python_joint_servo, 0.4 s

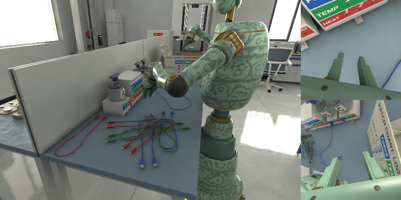R joints -15 68 51 106 -111 121 141, 353 -458 314, 35 56 -75, 26 -83 -49, 50. L joints 53 47 -66 115 76 -84 49, 464 159 86, 33 -26 -91, -61 -79 0, 30. Torso joints 385. Base. Camera 122 1119 499, 29 -87 -40, -95 -32 1
right.servo_j([-0.259, 1.184, 0.895, 1.856, -1.938, 2.106, 2.460])
right.gripper.move(0.050)
left.servo_j([0.930, 0.824, -1.150, 2.007, 1.330, -1.464, 0.852])
left.gripper.move(0.030)
torso.move(0.385)
base.move(0.000, 0.000, 0.000)

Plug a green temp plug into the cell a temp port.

right.servo_j([-0.259, 1.185, 0.894, 1.856, -1.939, 2.105, 2.461])
left.servo_j([0.833, 1.126, -1.078, 2.000, 1.559, -1.201, 0.185])
